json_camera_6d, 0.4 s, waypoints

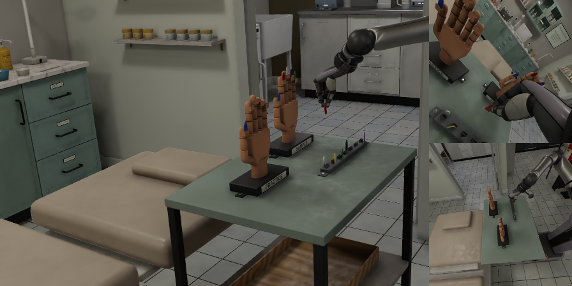R 310 -111 1588, 6 94 33, -77 -17 62, 0, tips 12 35 104, 14 44 105, 5 37 55, -8 34 49. Base. Camera 1468, -8 -95 -31
{"arm": {"position": [0.310, -0.111, 1.588], "rotation": [-0.639, 0.290, -0.712, -0.767, -0.170, 0.619], "gripper": 0.000, "thumb": [0.012, 0.035, 0.104], "index": [0.014, 0.044, 0.105], "middle": [0.005, 0.037, 0.055], "ring": [-0.008, 0.034, 0.049]}, "base": [0.000, 0.000, 0.000]}

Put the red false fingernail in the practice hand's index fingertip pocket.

{"arm": {"position": [0.226, -0.146, 1.527], "rotation": [-0.668, 0.281, -0.689, -0.743, -0.216, 0.633], "gripper": 0.000, "thumb": [0.014, 0.045, 0.101], "index": [0.016, 0.035, 0.102], "middle": [0.005, 0.038, 0.053], "ring": [-0.008, 0.035, 0.048]}, "base": [0.000, 0.000, 0.000]}
